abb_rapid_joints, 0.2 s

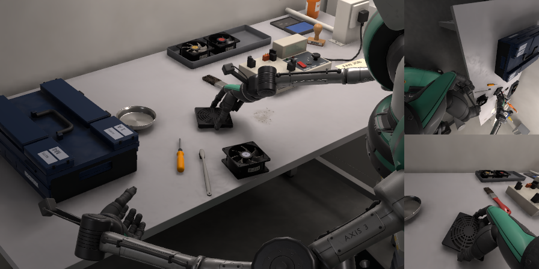R joints -18 51 12 93 14 -45 102, 436 -585 17, 49 11 -86, 22 -98 0, 65, tips 16 -7 124, 15 101 125, 6 45 63, -10 43 56, -22 41 51. L joints 58 23 -52 54 109 -75 76, 563 15 155, -28 -96 7, -23 14 96, 40, tips 15 -19 124, 21 -74 125, 4 -74 125, -13 -75 122, -27 -77 109. Torso joints 271. Camera 350 1046 965, 6 -85 -53, -99 -10 4
T_ROB_R: MoveAbsJ [-18.1,51.0,12.4,92.7,14.3,-45.3,101.7], vmax, fine, tool0;
T_ROB_R: g_MoveTo 64.9;
T_ROB_R: Set_thumb [15.8,-6.8,123.9];
T_ROB_R: Set_index [14.7,101.3,124.9];
T_ROB_R: Set_middle [6.3,44.9,62.6];
T_ROB_R: Set_ring [-10.0,42.8,55.6];
T_ROB_R: Set_little [-21.8,41.3,51.0];
T_ROB_L: MoveAbsJ [57.9,22.9,-51.5,53.7,109.1,-75.1,75.9], vmax, fine, tool0;
T_ROB_L: g_MoveTo 40.1;
T_ROB_L: Set_thumb [15.2,-19.1,124.0];
T_ROB_L: Set_index [20.9,-74.0,125.3];
T_ROB_L: Set_middle [3.7,-74.4,125.4];
T_ROB_L: Set_ring [-12.6,-74.6,121.9];
T_ROB_L: Set_little [-27.5,-76.6,109.1];
Set_torso [270.6];

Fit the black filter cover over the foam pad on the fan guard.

T_ROB_R: MoveAbsJ [-17.5,50.7,11.8,92.0,14.0,-44.9,101.7], vmax, fine, tool0;
T_ROB_R: g_MoveTo 49.6;
T_ROB_R: Set_thumb [15.1,11.1,126.5];
T_ROB_R: Set_index [15.5,83.3,127.9];
T_ROB_R: Set_middle [6.3,45.0,62.6];
T_ROB_R: Set_ring [-10.1,43.1,55.4];
T_ROB_R: Set_little [-21.4,41.3,51.0];
T_ROB_L: MoveAbsJ [57.9,22.8,-51.5,53.7,109.1,-75.1,75.9], vmax, fine, tool0;
T_ROB_L: Set_thumb [15.2,-18.6,124.0];
T_ROB_L: Set_index [21.0,-74.0,125.3];
T_ROB_L: Set_middle [3.7,-74.6,125.5];
T_ROB_L: Set_ring [-12.5,-75.2,122.2];
T_ROB_L: Set_little [-27.3,-76.1,108.9];
